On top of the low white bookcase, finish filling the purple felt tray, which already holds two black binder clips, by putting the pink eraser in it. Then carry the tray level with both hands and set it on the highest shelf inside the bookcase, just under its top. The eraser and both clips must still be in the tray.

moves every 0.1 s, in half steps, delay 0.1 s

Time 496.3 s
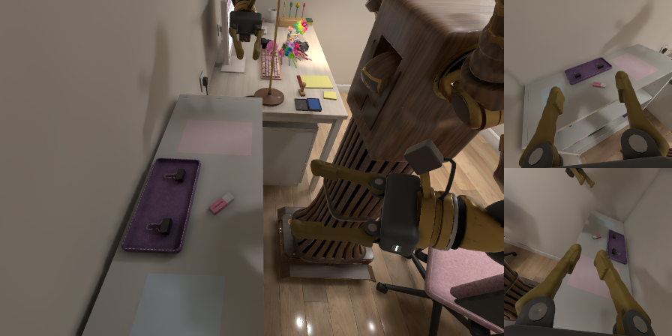C549 R502571400506536407400495491024e563514487 L521572297416533543541487590086e575496320

R467534412526512497500 L430552588476528483500e434544587
R465534411528510497500 L423554574474530482500e433554577
R466532414528510497500 L417552560474530482500e435562563
R468530420526510497500 L414552547476530483500e436568549
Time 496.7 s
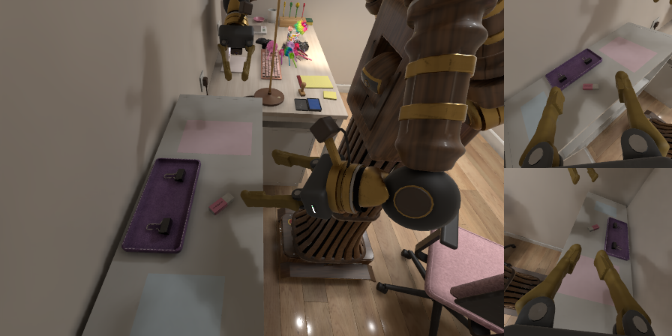C549 R495577384502551414400499497024e559514467 L507581312429549551556495583086e565501335

R475524433521510498500 L425544537479524486500e444566536
R483518450517508499500 L442532527482520489500
R492510469510506501500 L466518517488512492500
L486508506
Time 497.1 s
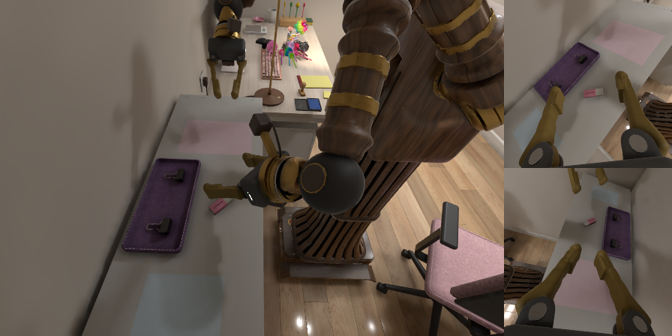C549 R490582372499562422400501501024e557517450 L493589319442562554568499574086e558509343

R505500497
hold
hold
hold
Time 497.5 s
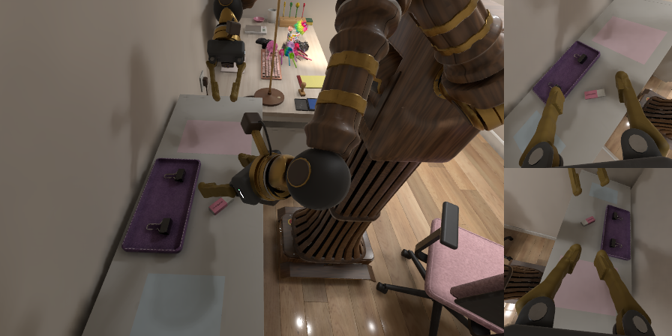C549 R489582371498563423400500502024e557518447 L492590319443563553568500573086e557510344

hold
hold
R507496504 L509496498
hold
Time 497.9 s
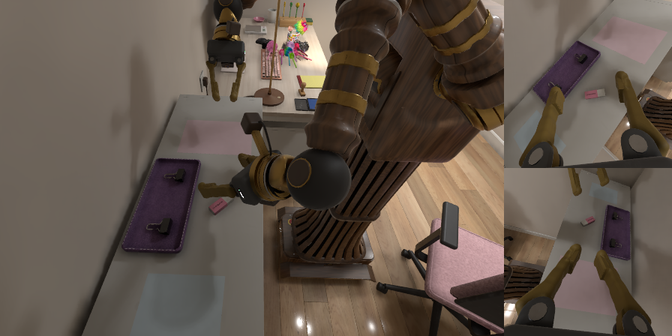C549 R489582371498563423400500502024e557518447 L492590319443563553568500573086e557510344

hold
hold
hold
R506500502 L504500499
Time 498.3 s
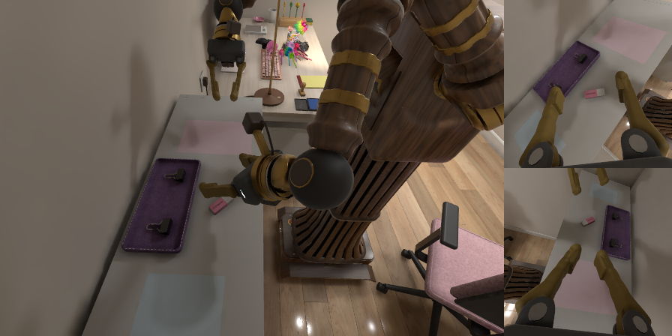C549 R490582371498563422400500502024e558518447 L492590319443563553568500573086e557510343

R506512502e479558488 L504510499e485536496
R508528502e479574488 L504528499e485554496
R506546502e479592488 L504546499e483570495
R506556502e479598488 L504558499e481578495
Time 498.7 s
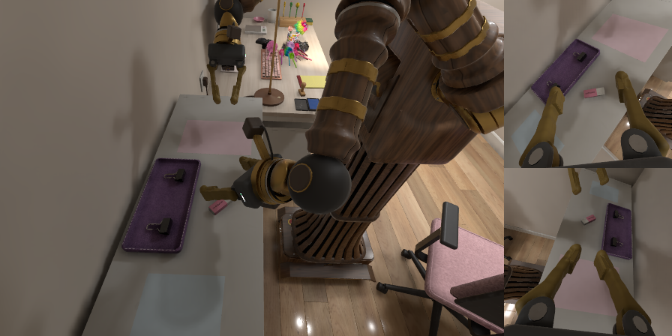C549 R490586371498563423400500502024e558520447 L492593319443563553568500573086e557512343

R506560502e476600489 L504560499e481578493
R506556502e478598490 L504556499e483576493
R506544502e480592488 L504544499e487570496
R506526502e482580489 L504526499e490560499
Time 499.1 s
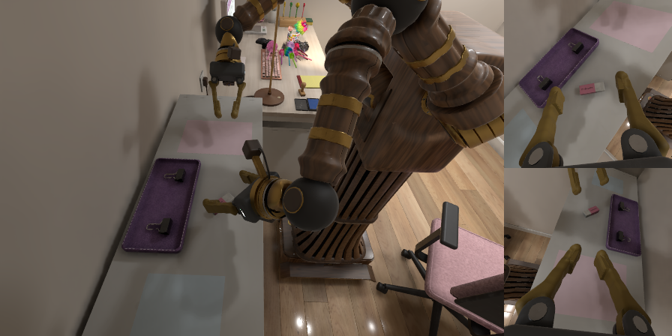C549 R490596371498563423400500502024e557530447 L492604319443563553568500573086e556522343

hold
hold
hold
R506500502
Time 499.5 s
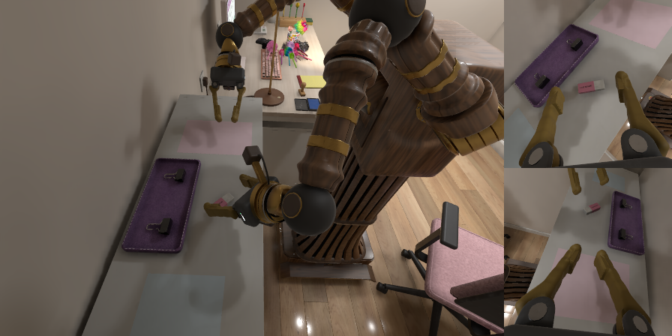C549 R490598371498563422400500502024e558535447 L492606319443563553568500573086e557527344

hold
hold
L495514509500502500500
L487530517500506500500
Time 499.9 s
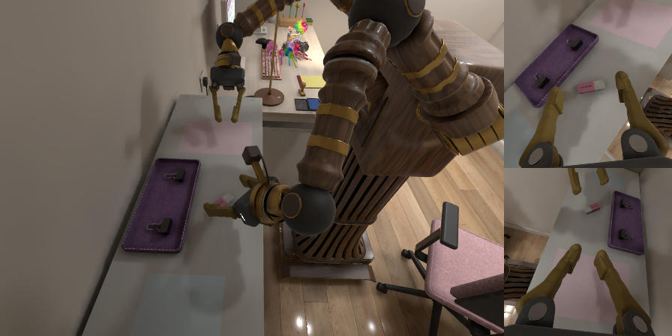C549 R490599371498563422400500502024e558535447 L492606319443563553568500573086e557526344

L479548523500508500500
L477554523
L484550518500504500500e464558496
L495538511e469552498
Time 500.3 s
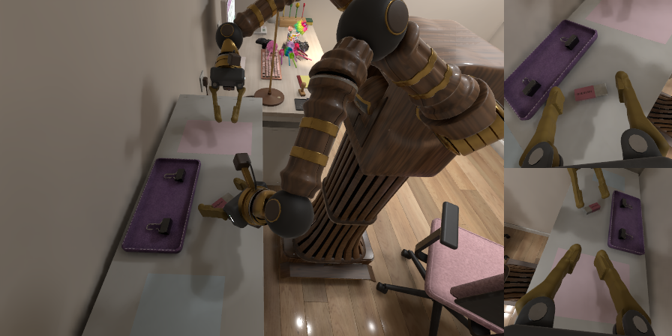C549 R490599371498563423400500503024e558535447 L488615323446563555571500570086e554531343

L501522504
hold
hold
hold
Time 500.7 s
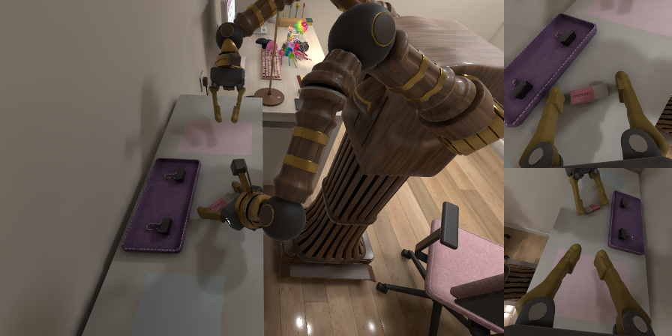C549 R490599371498563422400500502024e558534447 L487619324446563556572500570086e551535343

L504500499498500499462
hold
hold
hold
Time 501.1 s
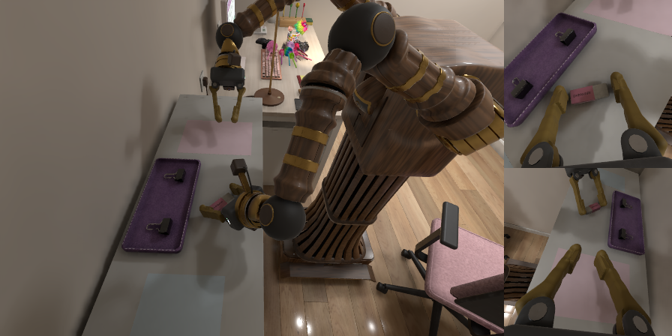C549 R490599371498563422400500502024e558534447 L487619324446563555572500570063e551535343

hold
hold
L504494499
L504478499
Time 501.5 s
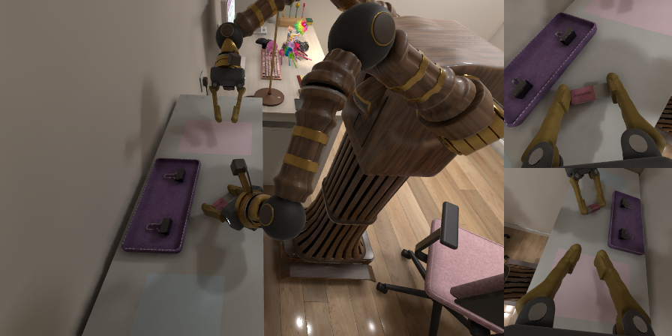C549 R490599371498563422400500502024e558534447 L487619324446564555572500570060e551535343

L500456500
L479440500
L453438504500504500500e490518493
L422462503500506500500e472550480
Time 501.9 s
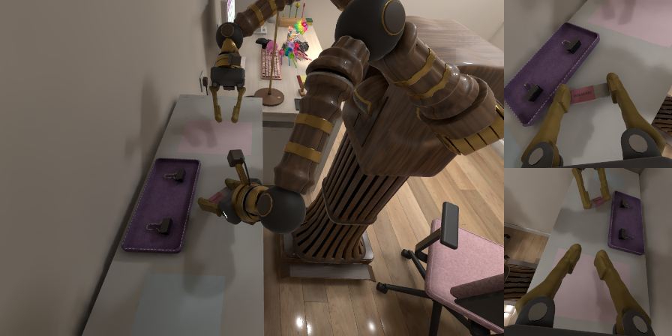C549 R490599371498563422400500502024e558534447 L485611324446564555572500570060e553532344

L403488504500508500500e458578465
L395506504499506502500e453598454
L401510505499506502500e455606444
L422508505e462604450
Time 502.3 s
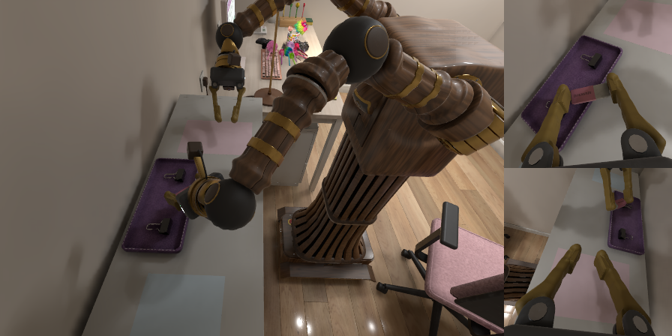C549 R490599371498563423400500503024e558534447 L467609324450564558575499566060e550538340

L445504505501502502500
L472502503
hold
L504498501499500502500
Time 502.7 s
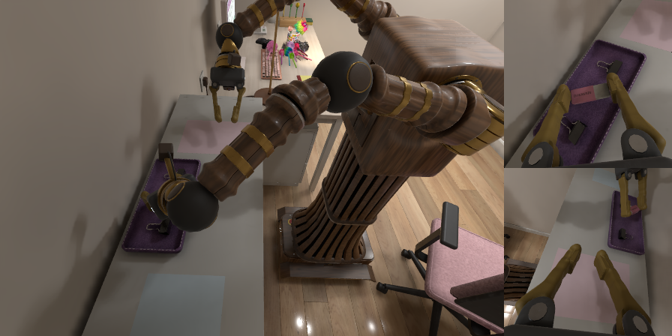C549 R490599371498563422400500503024e558534447 L456610325451564559576500564060e546549335

hold
hold
hold
hold
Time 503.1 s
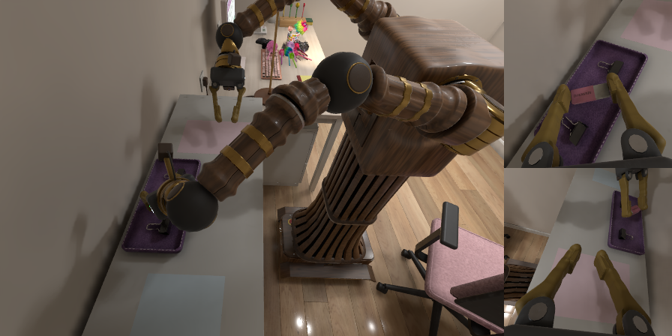C549 R490599371498563422400500502024e558534447 L456610325450564559576500564060e546549335

L508500502
hold
hold
hold
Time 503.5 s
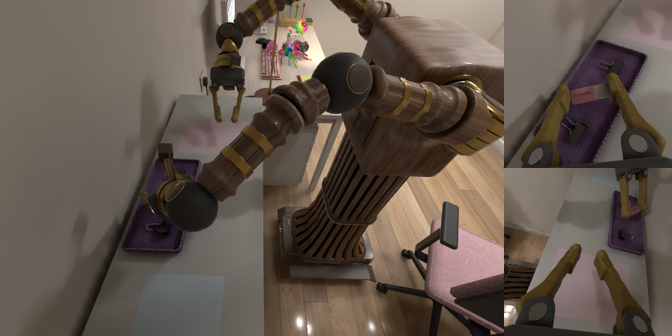C549 R490599371498563422400500502024e558534447 L456610325450564559577500564060e546549335

L506508502
L506518502502500501500
L505528504
L505530504
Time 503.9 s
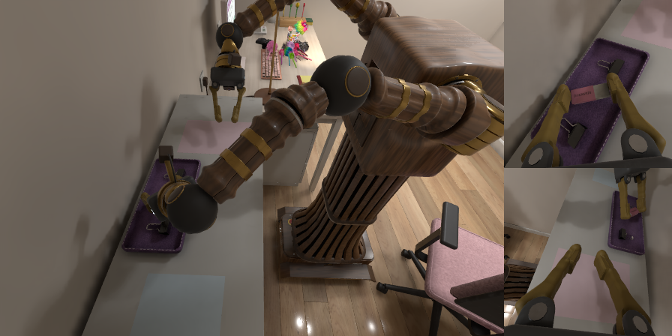C549 R490599371498563422400500502024e558534447 L456613325450563559577500564060e545550334

L507526504
L507518504
L508510502
hold
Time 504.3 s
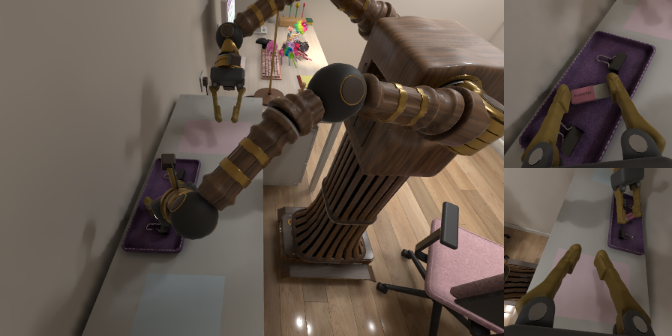C549 R490599371498563422400500502024e558534447 L455617326450563560577500564060e545553334

hold
hold
L508498502500500500510
L508498502500500500509
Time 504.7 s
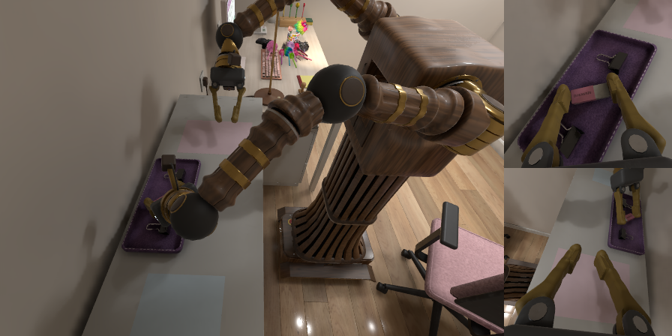C549 R490599371498563422400500502024e558534447 L455618326450563560577500564060e544553333

hold
hold
L508492500
L508472500
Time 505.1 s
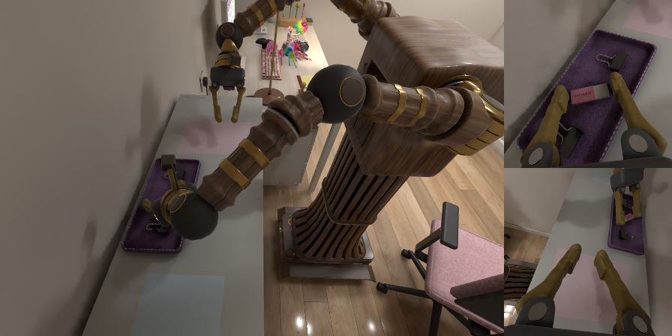C549 R490599371498563422400500502024e558534447 L455618326450563560577499564070e544553333

L507450498499498502500
L504442487499490502500
L499448473500480500500
L495468459500470500500
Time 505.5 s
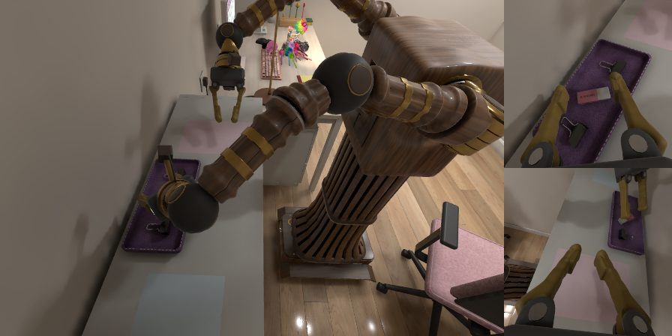C549 R490599371498563422400500502024e558534447 L455610324448563558574500567070e546549334

L493486450498462499500e494520500
L494498446498458499500e491526504
L493500444498456499500e489528503
L493502442500454500500e490528499
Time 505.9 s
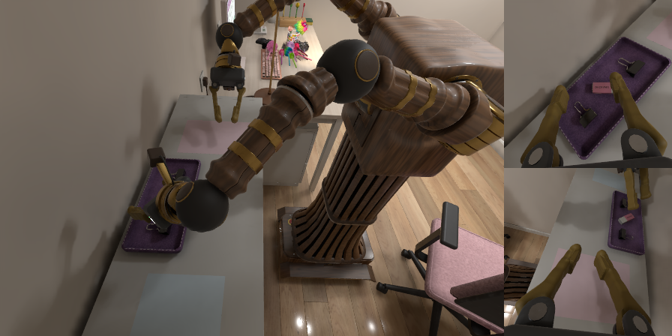C549 R490599371498563422400500502024e558534447 L453607315436564544557500582070e547545336

L494502440500456500500e490530497
L493504442498456499500e488534499
L493502442498456499500e485538500
L495504443498456499500
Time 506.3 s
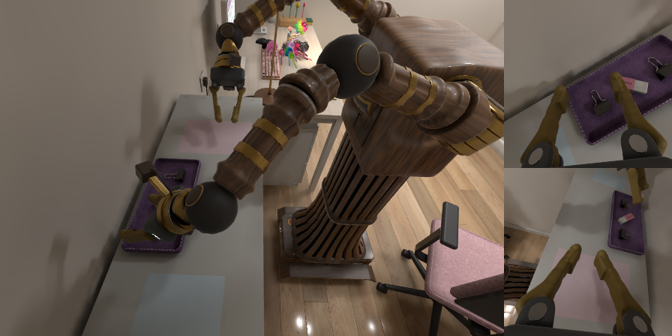C549 R490599371498563423400500502024e558534447 L450608304427564525532500595070e547544338

L497504445500458500500
L498502454500464500500
L500500465500474500500
L503498480498484499500
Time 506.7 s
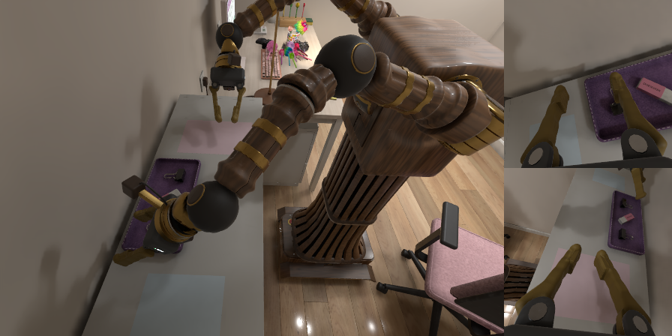C549 R490599371498563423400500502024e558534447 L449609295424564506508500600070e547544339

hold
hold
hold
L508498500500500500460
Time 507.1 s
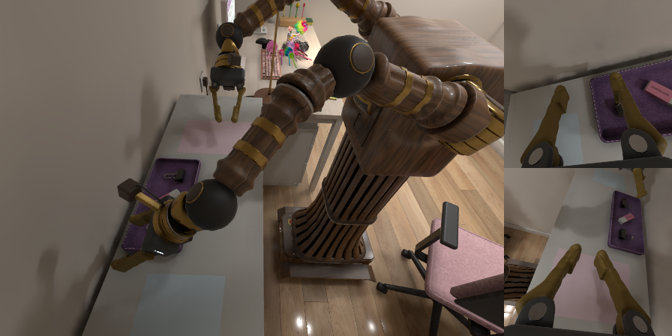C549 R490599371498563422400500502024e558534447 L448609293424564502503501600070e547545340

L508500500500500500460
L508500502500500500460
L508498502500500500469
hold
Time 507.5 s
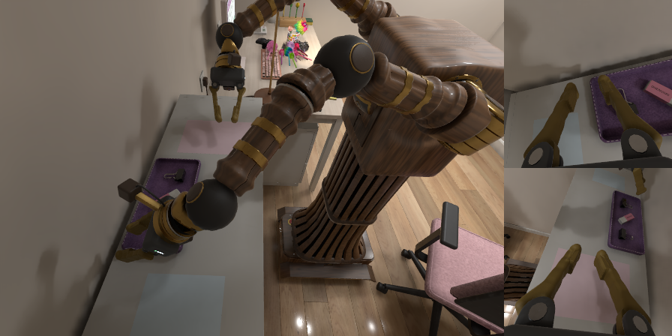C549 R490599371498563422400500502024e558534447 L448609293424565502503501600026e547545340

L506498500
L506500500
L502512501
L496522501501500502500
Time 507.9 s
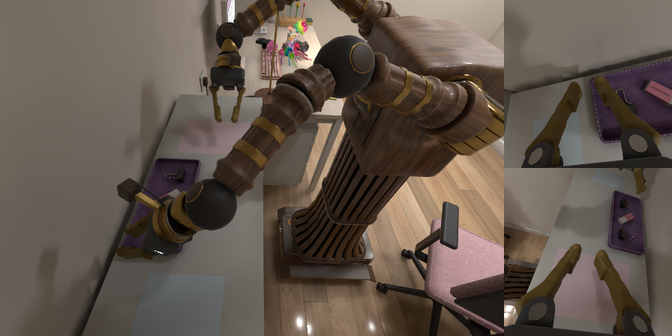C549 R490599371498563422400500502024e558534447 L448609293424565502503501600023e547545340

L494534500
L496538501e479570478
L499534502e482568484
L504524501
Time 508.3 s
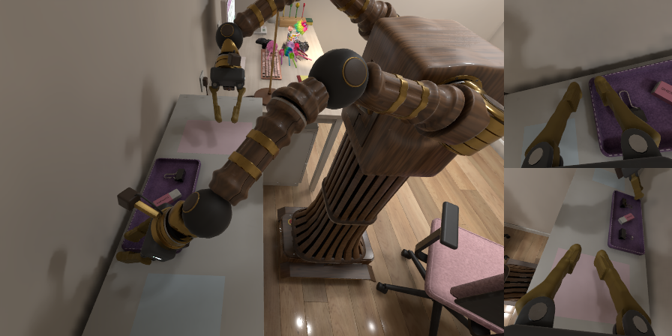C549 R490599371498563423400500503024e558534447 L446615293423564502503500600023e545549338

L506512502
hold
hold
hold
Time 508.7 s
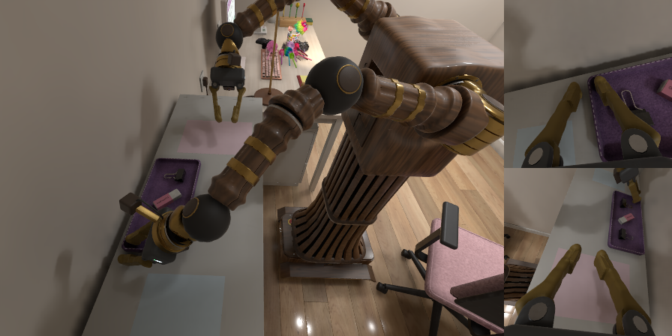C549 R490599371498563423400500502024e558534447 L445618293423564502503500600023e544552338

L508498502500500500476
hold
hold
hold
hold
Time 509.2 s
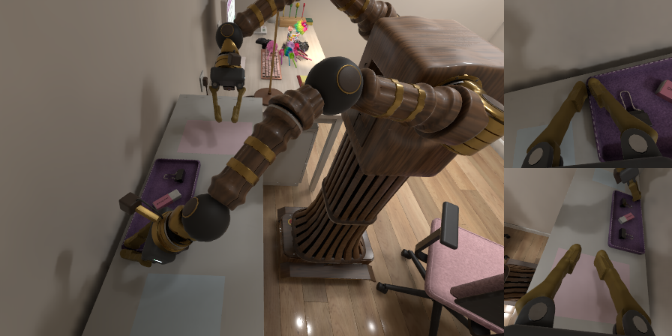C549 R490599371498563422400500502024e558534447 L445618293423564502503500600004e544552338

Re474548503
Re467556520
R505500504e463564529
Re463566527
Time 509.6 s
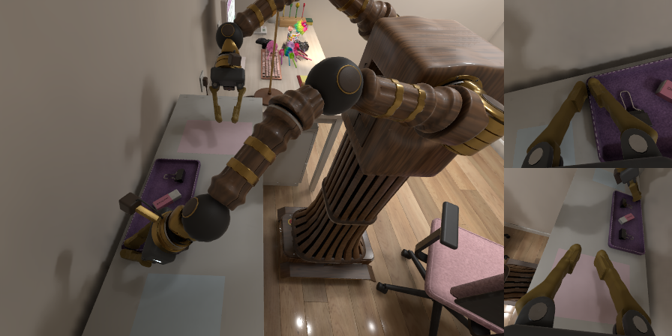C549 R490599371498563423400500502024e557535450 L445618293423564502503500600004e544552338

Re466566524
Re467568520 L510498501
Re468572516
Re470572510
